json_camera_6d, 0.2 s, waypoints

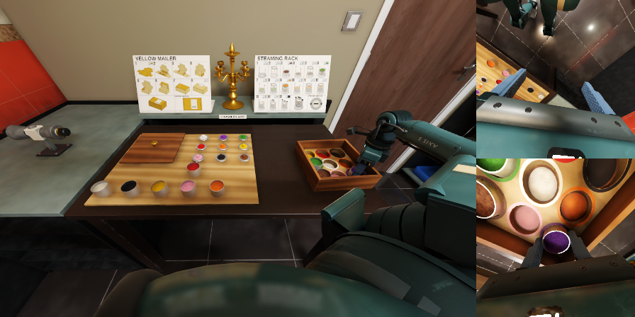R 452 47 602, -1 74 67, 66 -50 56, 50. L -320 49 46, 0 74 67, -87 34 -37, 110. Base. Head -30 42. Camera 486, 0 -74 -67
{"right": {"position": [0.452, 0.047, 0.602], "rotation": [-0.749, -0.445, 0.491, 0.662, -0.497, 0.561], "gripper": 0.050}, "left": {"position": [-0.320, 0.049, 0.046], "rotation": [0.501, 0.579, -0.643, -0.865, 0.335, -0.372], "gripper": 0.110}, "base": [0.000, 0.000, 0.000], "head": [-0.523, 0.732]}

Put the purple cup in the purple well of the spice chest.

{"right": {"position": [0.452, 0.046, 0.602], "rotation": [-0.749, -0.445, 0.490, 0.662, -0.498, 0.560], "gripper": 0.040}, "left": {"position": [-0.320, 0.049, 0.046], "rotation": [0.501, 0.579, -0.643, -0.865, 0.335, -0.372], "gripper": 0.110}, "base": [0.000, 0.000, 0.000], "head": [-0.520, 0.732]}
